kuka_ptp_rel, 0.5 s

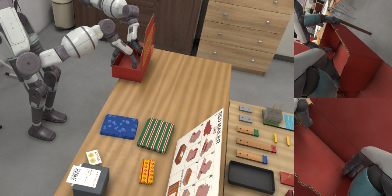R joints 44 24 -43 107 9 -89 35, 665 -87 57, -5 -19 -98, 99 10 -7, 103, tips 22 -4 153, 30 119 155, 8 120 156. L joints 39 33 -32 99 59 -55 -73, 712 126 47, 56 -1 -83, 0 100 -1, 0, tips 15 -46 152, 26 -63 154, 7 -63 152. Torso joints 524. Base. Camera 1074 -1408 1050, -14 73 -66, 97 25 8

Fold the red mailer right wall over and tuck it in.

R: PTP_REL {A1 -3.02, A2 9.01, A3 0.99, A4 2.21, A5 12.66, A6 19.58, A7 -12.03}
R: GRIP(97.8)
R: SET_middle({middle_x -1.3, middle_y 0.3, middle_z -1.2})
L: PTP_REL {A1 0.03, A2 0.03, A3 0.04, A4 -0.04, A5 0.12, A6 0.01, A7 -0.09}
SET_base({forward 0.0, left -0.1, turn_left -0.04})
